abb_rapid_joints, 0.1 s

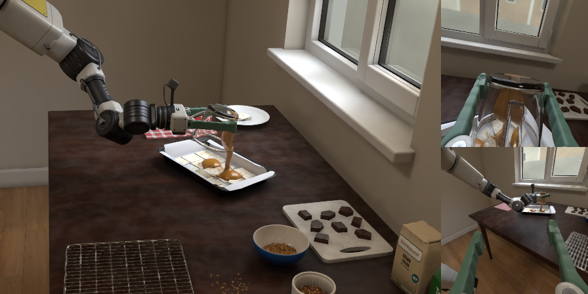R joints 48 52 -28 130 -43 16 -131, 422 -83 292, 7 98 -17, 99 -5 11, 124. L joints 64 43 -64 78 68 -48 39, 735 597 185, 74 67 -3, 67 -74 0, 105. Torso joints 424. Camera 1495 -806 794, -44 80 -40, 86 51 6
T_ROB_R: MoveAbsJ [48.2,52.4,-27.8,130.0,-42.8,16.2,-131.1], vmax, fine, tool0;
T_ROB_R: g_MoveTo 124.0;
T_ROB_L: MoveAbsJ [63.6,43.1,-64.0,78.3,68.3,-48.1,39.1], vmax, fine, tool0;
T_ROB_L: g_MoveTo 105.0;
Set_torso [424.3];

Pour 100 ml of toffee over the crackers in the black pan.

T_ROB_R: MoveAbsJ [48.1,52.5,-27.8,130.1,-42.7,16.2,-131.1], vmax, fine, tool0;
T_ROB_L: MoveAbsJ [63.8,43.5,-63.7,79.2,68.3,-48.6,38.5], vmax, fine, tool0;
T_ROB_L: g_MoveTo 95.9;
